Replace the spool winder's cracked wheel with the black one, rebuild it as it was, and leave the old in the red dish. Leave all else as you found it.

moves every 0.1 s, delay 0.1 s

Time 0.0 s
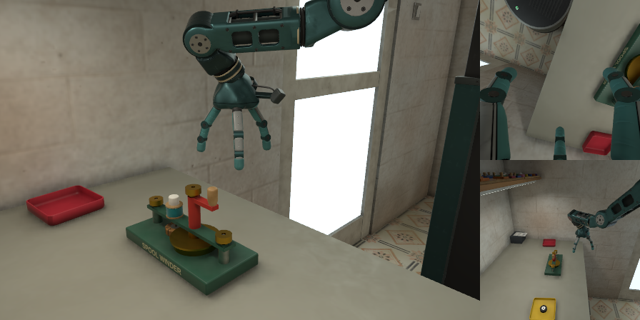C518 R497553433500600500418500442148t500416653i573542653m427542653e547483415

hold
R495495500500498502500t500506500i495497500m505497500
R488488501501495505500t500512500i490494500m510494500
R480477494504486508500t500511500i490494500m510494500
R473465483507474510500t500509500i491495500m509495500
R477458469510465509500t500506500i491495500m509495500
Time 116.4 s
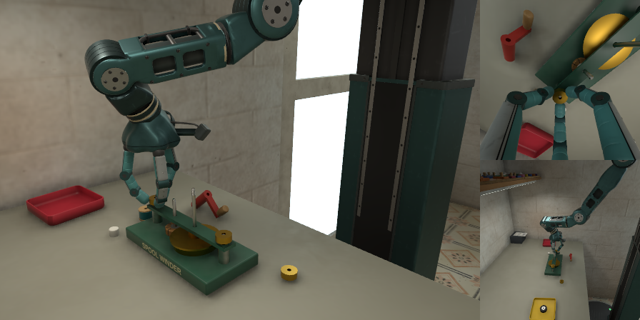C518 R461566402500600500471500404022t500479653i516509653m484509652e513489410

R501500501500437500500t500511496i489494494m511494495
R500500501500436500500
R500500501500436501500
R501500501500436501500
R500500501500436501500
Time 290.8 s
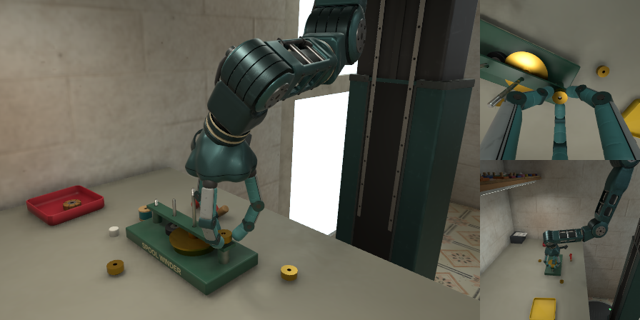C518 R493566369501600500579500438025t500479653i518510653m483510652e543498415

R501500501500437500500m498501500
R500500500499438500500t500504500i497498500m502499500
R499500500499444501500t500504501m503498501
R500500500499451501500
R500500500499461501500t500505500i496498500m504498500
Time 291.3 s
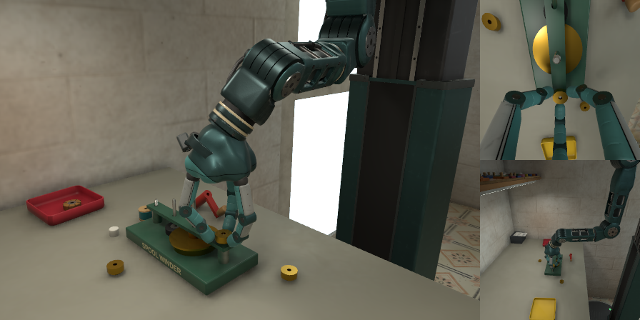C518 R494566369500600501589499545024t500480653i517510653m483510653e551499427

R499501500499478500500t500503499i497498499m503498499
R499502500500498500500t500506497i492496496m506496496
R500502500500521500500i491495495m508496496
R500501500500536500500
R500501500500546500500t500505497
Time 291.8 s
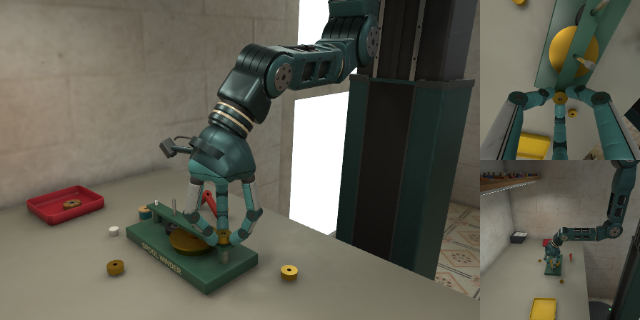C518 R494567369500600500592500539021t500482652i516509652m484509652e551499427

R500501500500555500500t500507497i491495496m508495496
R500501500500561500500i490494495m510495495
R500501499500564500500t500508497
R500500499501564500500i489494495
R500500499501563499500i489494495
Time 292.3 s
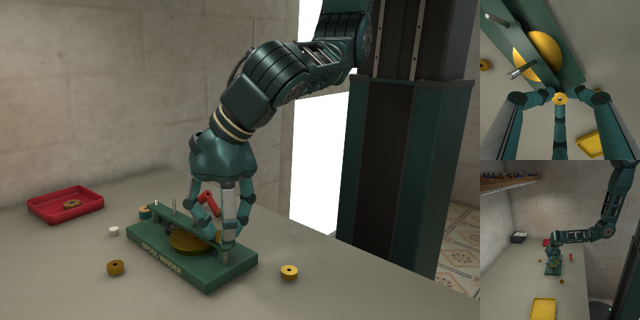C518 R494567369500600499586500449020t500482652i516509652m484509652e542498414

R499500500500552499500t500504498i494497497m506497497
R499499500500529500500t500501500i499500500m501500500
R500498500500499500500t500499500i501500500m499500500
R500499499500467499500t500498500i501500500m499501500
R500500500500445499500t500498499i501501499m498501499
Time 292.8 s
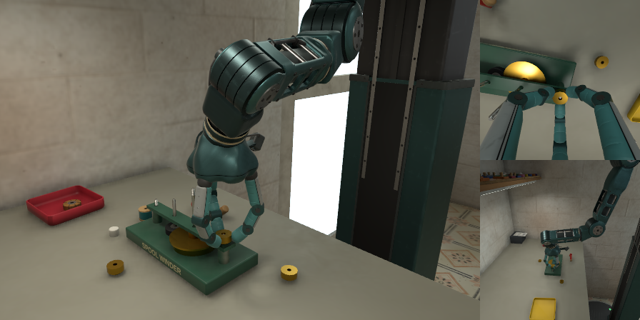C518 R494566369500600500552500415023t500480652i518510653m483510652e539496410

R500500500500437500500t500498500i502501500m497502500
R501500500499437500500t500498500i502501500
R501500500499437500500
R500500500499439500500t500504500i496498500m503498500
R500500500499446501500
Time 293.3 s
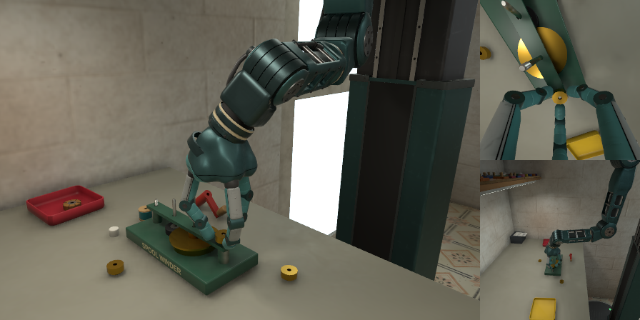C518 R494566369501600501598499517028t500478652i519511652m481511652e549499425

R500500500499452501500m504498500
R499500500499466501500t500499500i499500500m504498500
R499501500499483500500
R500502500500506500500t500503499i495497498m503498499
R500502501500527500500t500507498i491495496m507496496
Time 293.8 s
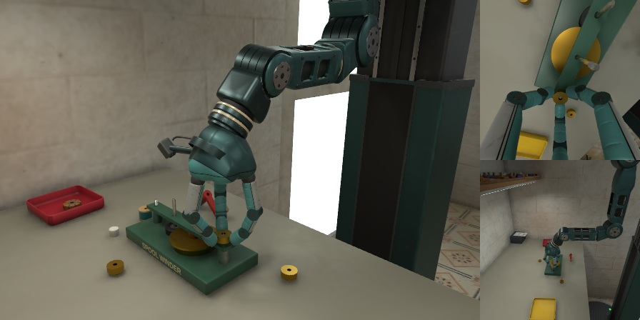C518 R494567369500600500581500558023t500480652i517510653m484509653e551499428

R500501500500540500500t500505498i493496497m505497497
R500500500500549500500t500505498i493496497m506497497
R500500499500557500500t500506497i492496496m507496496
R500500499500562500500t500507497i491495496m508495496
R500500499500563500500t500508497i490495495m509495495
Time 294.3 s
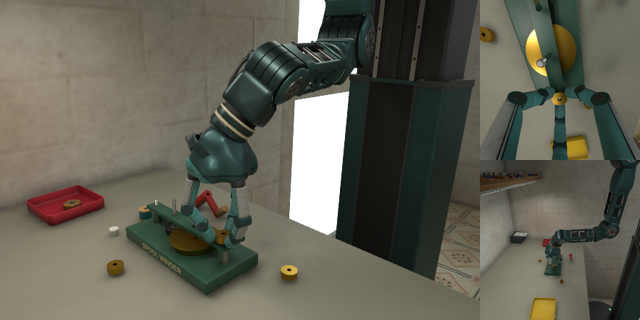C518 R494567370500600500599500485021t500481652i516509652m484509652e546498420

R499500499500564500500i489494495m510494495
R499500499500563500500t500508497
R499499499501546499500
R499499499501522499500
hold
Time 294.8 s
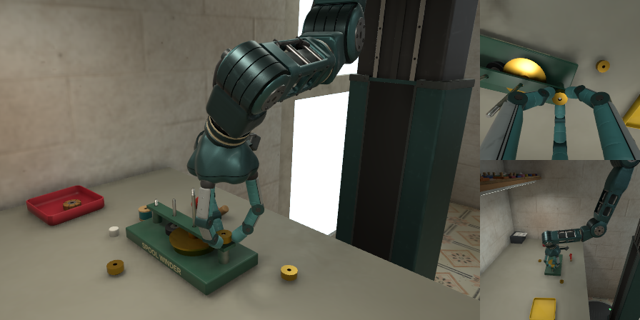C518 R494567369500600501545501411020t500482652i516509652m484509652e537496407

hold
Rt500507497i489495495
R499498500499496500500t500503499i495498498m504498498
R500498499499475500500t500499500i501500500m499500500
R500499499499452500500
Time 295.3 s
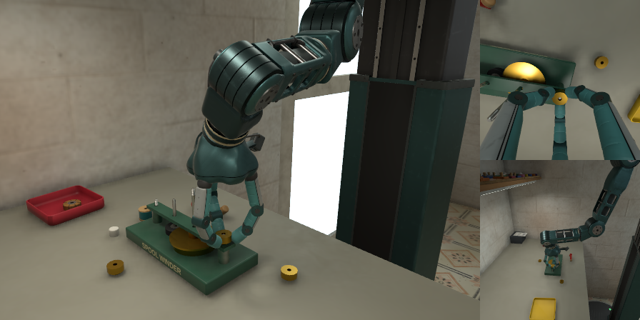C518 R494567369500600500554500416022t500481653i517510653m484509652e539496409

R500499500500439500500t500499500i501501500m498501500
R500499501500437500500t500499499i501501499m498501500
R501500501500437500500t500497500i503502500m496502500
R501501501499438500500t500503500i499500499m502499500
R500501501499444500500i499500500m503498500
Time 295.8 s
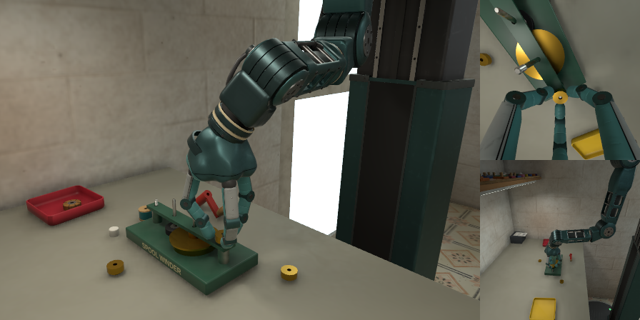C518 R494566369501600501600499499028t500478652i519511653m481511652e548499424

R500500500499451500500t500505500i499500500
R500500500499460500500t500501500m500500501
R500501501499476501500t500503498i496497498m504498498
R500502501500496501500t500507497i491495496m508496496
R501502501500519500500t500507497i491495496m509495495
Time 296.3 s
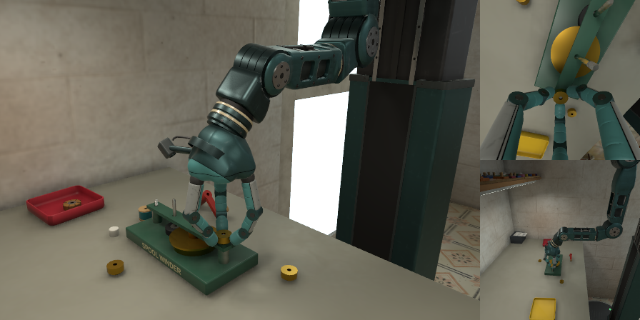C518 R493567369500600500580500560022t500482652i517510652m484510652e552499428

R501501500500535499500t500505498i494497498m507496497
R501501500500545499500t500506497i494497497
R501501500501554500500i493496497m508495496
R501501500501561500500t500507497i491495496
R501501500501564500500t500508497m510494495
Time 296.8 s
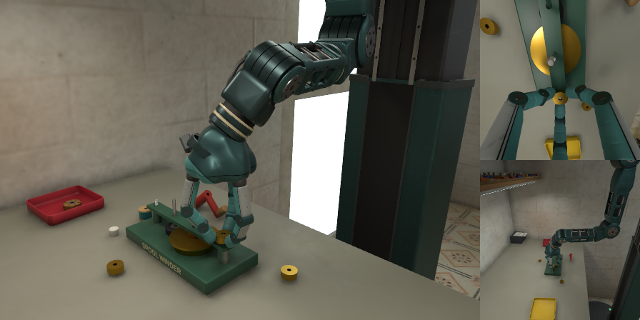C518 R493567369500600500599500484021t500482652i517510651m484509652e547499421

R500500500501565500500m509494495
R500500499501564500500
R500500499501555500500
R500500499501532500500
hold
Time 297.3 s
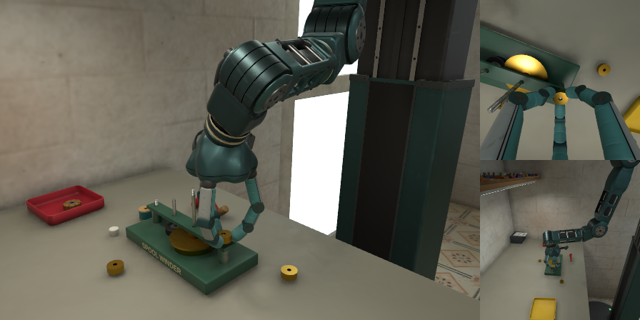C518 R493567370499600500547500412020t500483652i517510652m484509652e538496408

hold
R500499499t500506497i493496497m508495496
R500499499500497499500t500503499i497498499m503498499
R500499499500476499500t500499500i501500500m499500500
R500499499499453500500t500499500
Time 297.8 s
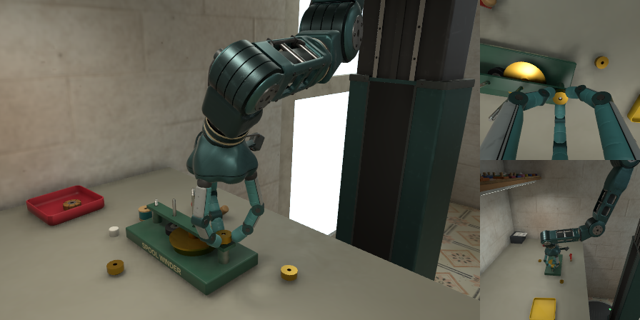C518 R493567370501600500554500416022t500481652i517510652m484509652e538496409

R501499499499439500500t500499500i501501500m498501500
R501500501500437501500t500499500i502501500m498501500
R501500501500437501500t500498500i503502500m497502500
R500500501499438500500t500501500i498499501m501499501
R499500501499444500500t500501500m503498501
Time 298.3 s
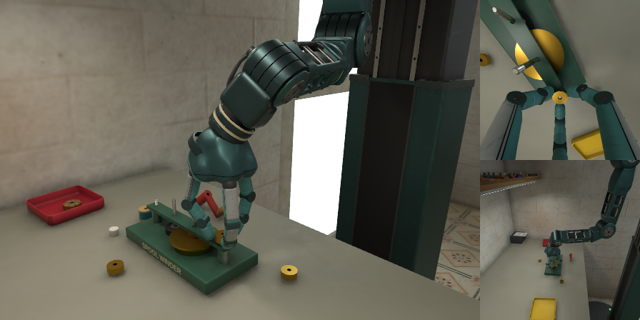C518 R494566369501600501600499509028t500479653i520512652m481511652e548499424

R499500501499450501500i496498500
R500501500499459501500i495497500m505497500
R499501500499476501500t500505498i493496497m506496497
R499502500500496500500t500512495i485491492m514492492
R500502501501519500500t500516492i480488487m519489487
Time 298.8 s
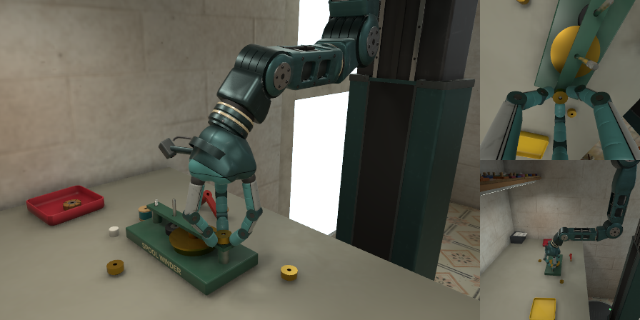C518 R494567369500600500580500560021t500481652i516510653m484509653e552499428

R500501500501537500500t500512495i485491491m515491491
R500501500500547500500t500511495
R500500500500552500500t500511495i485491491m516491491
R500500500500554500500t500513494i482490490m518490490
R500500500500554500500t500515493i480489489m520489488
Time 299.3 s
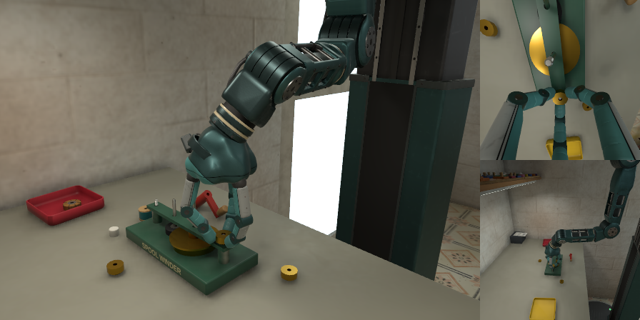C518 R493567369500600500599500486019t500482652i516509652m485509652e547499421

R500500499500554500500t500511495i485492492m516491491
R500500499501553500500i484492492
R500500499501537500500i484492491
R500500499500517500500t500513494i482491490m518490489
Rt500515493i480489488m520489488
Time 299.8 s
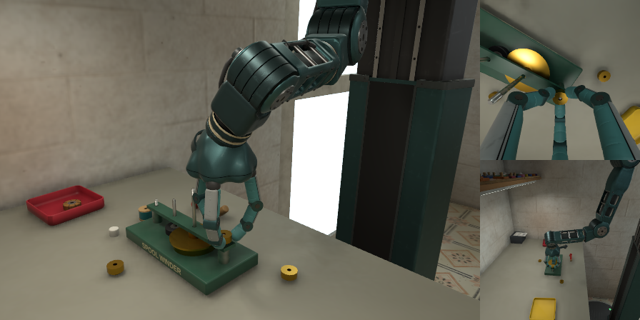C518 R494567369499600500566501425020t500482652i516509652m485509652e540497411

Rt500516492i479489487m521488487
Ri479489487
Ri479489487
Ri479489487m521489487
Ri479490487
R500500500500501500500i479490487m521489487
R500500500500512500500i479490488m521489487
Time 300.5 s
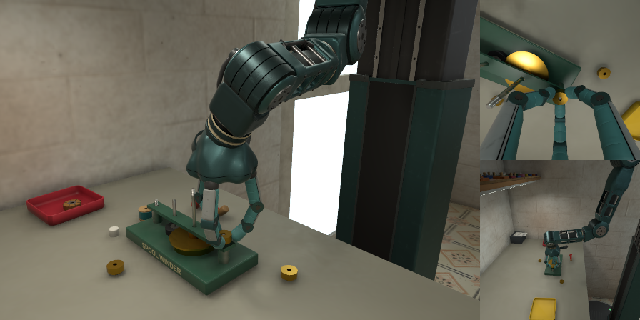C518 R494567370500600500565500424019t500483652i516509652m485509652e540497411

R500500500500525499500i479490488m521489487
R499500500500524499500i479490488m521489487
Ri479490488m521489487
Ri479490488m521489487
Ri479490488m521489487
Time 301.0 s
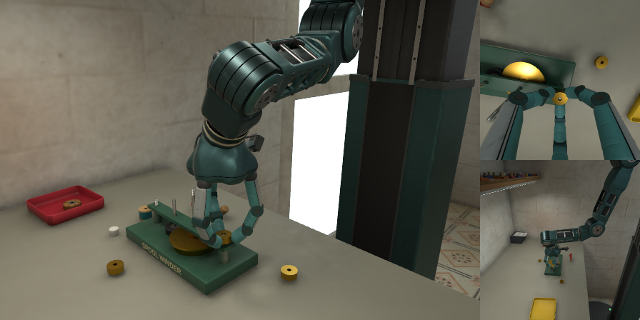C518 R494567369500600500544500410019t500482652i516509652m485509652e537496407

Ri479491488m521489488
Ri479491488m520489488
Ri479491488m520489488
Ri479491488m521489487
Rt500514493i481492490m518491489
R500499500t500506497i492497496m508496496
R500498500500500500500t500499500i501500500m500500501
R500498499500481500500t500499500m499500500
R500499500500457500500t500499500i501501500m499501500
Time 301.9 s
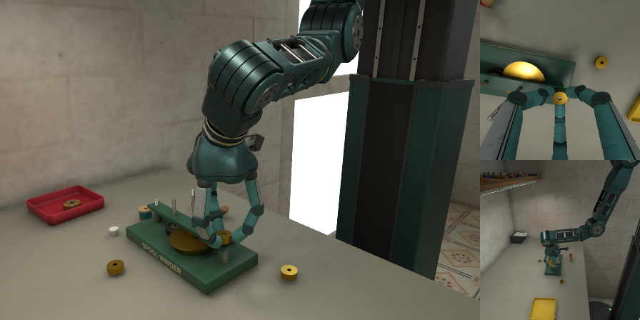C518 R493567369501600500559500419023t500480652i518510653m484509653e538496408

R500500500500441500500t500499499i501501499m498501499
R501500501500437500500t500497499i502501499m497502499
R501500501499437500500i502501500
R500500501499437500500t500500501i500500501m500500501
R500500500499443501500t500503501i497498501m502499501
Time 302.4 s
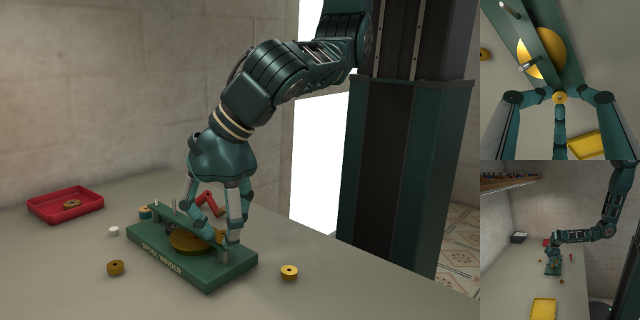C518 R493566369501600501599499516028t500478652i520511653m481511652e548499423

R500500500499449501500
R500500500499457500500t500505500i495497500m504498500
R499501501499472500500t500505500i499499499m504497500
R499502500500492500500t500503498i494497497m504498498
R501502501500515500500t500508495i487492492m512493493
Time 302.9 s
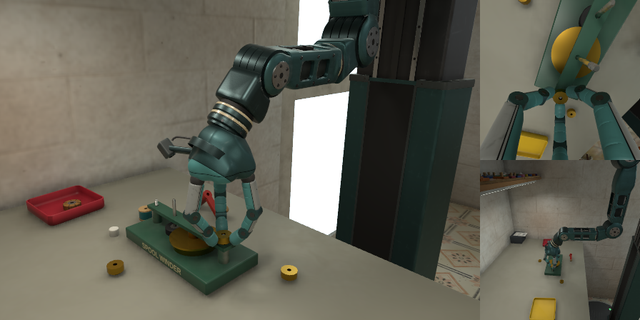C518 R493566369500600500579500561022t500482653i517510653m483510653e551499428

R501502501500534500500t500511494i483490491m516491490
R501501500500545500500t500513494i482490490m517490490
R500500499501551500500t500514493i481489489m518490489
R499500499501554500500t500517492i481489489m519489489
R498500499500555500500
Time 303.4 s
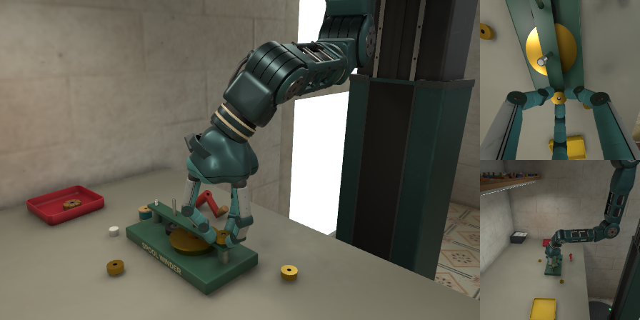C518 R494567369500600500598499481019t500481652i514508651m485509651e547499422

R498500500500555500500
R499500500501555500500
R501500500501542500500i479488487
R500500498500521500500t500514493m521488488
Rm521487487
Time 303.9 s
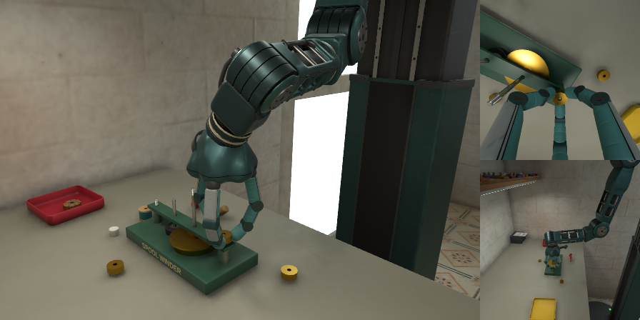C518 R494567369500600500566500425019t500482652i515509652m485509652e540497411

R499500500
Rt500516492i481489489m519488488
hold
hold
R499500501500515500500
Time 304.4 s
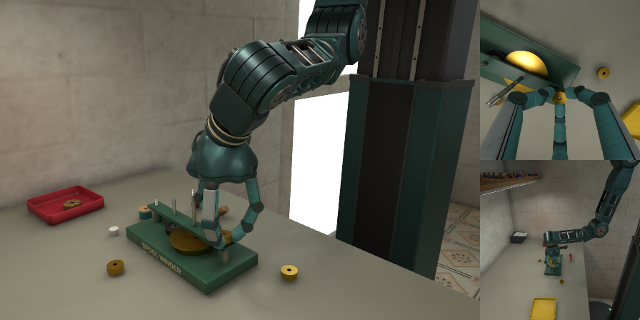C518 R494567369500600500566500425019t500482652i515509652m485509652e540497411

R499500501500527500500
R499500501500523500500
hold
Ri479488487m518488488
hold
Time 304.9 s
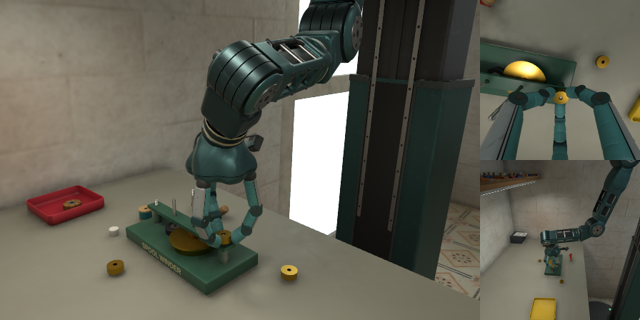C518 R493567369500600500544500410019t500483652i516509652m486508651e537496407

hold
Rt500508497i489493495m510494495
Rt500501500i500500501m501500500
Rt500499500i501500500m499500500
Rt500498500i501501500m499501500
Rt500498499i501501499m499501499
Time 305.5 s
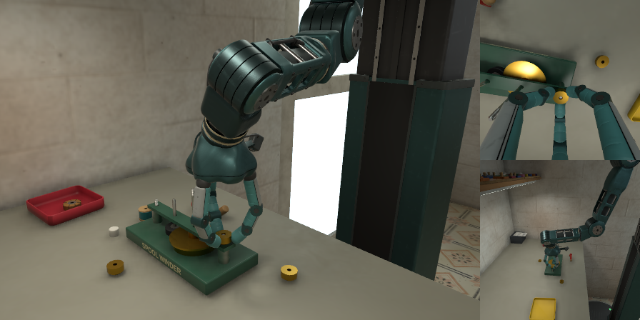C518 R493567369500600500544500410023t500480652i518510653m484510652e537496407

Rt500498499i502501499m498501499
Rt500497500i503502500m497502500
Rm497502500
R500498500i502501500
R500490500500497500500t500499500
R499481500500494500500t500498500m499501501
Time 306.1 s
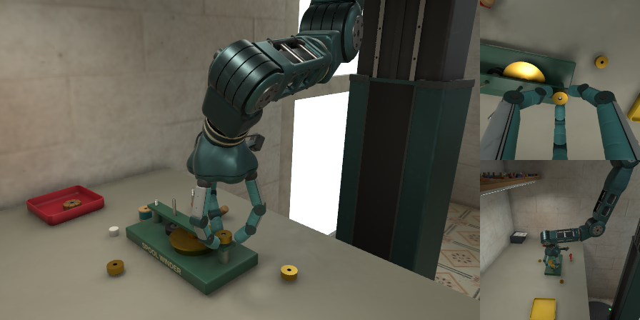C518 R493564369500600500546500411031t500477652i521512652m480512652e538496408

R495473500500489500500
R489471501500485500500m498501501
R478479501500482500500i501500500
R468490501500480500500
R461499501500480500500
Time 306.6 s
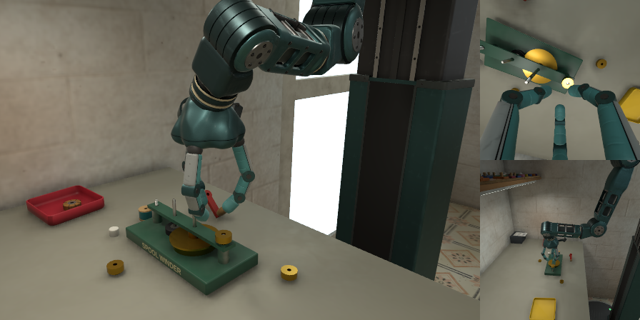C518 R485554370500600500567500426033t500475652i522513652m478513653e537496409

R459504502500480500500
R458507502500480500500
R458508501500480501500
R458510501500480501500
R458514502500480501500
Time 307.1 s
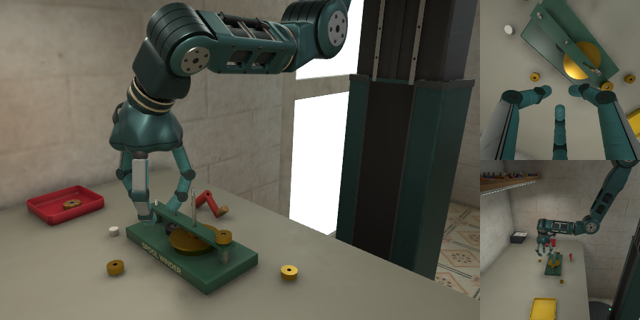C518 R464558371501600500589499454034t500475652i522513652m478513653e528493406

R463523501500483501500
R469530501499486501500
R483531500499492501500
R494526500
R501516500
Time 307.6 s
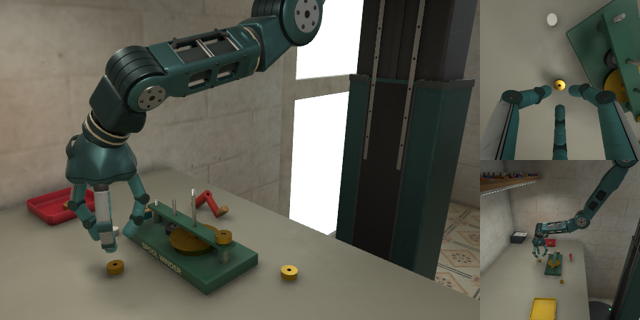C518 R451572371500600500596500473034t500475652i522513652m478513653e517489402

R501506499
R501501499500500500500
R500500500
hold
hold
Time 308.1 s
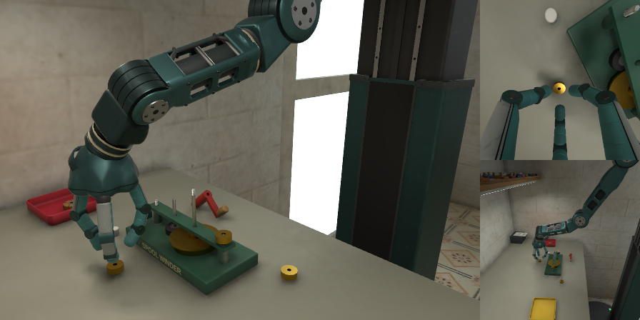C518 R451572371500600500596500473034t500475652i522513652m478513653e517488402

hold
R500505500
R499511499
R499515499
R498516499
R499515500
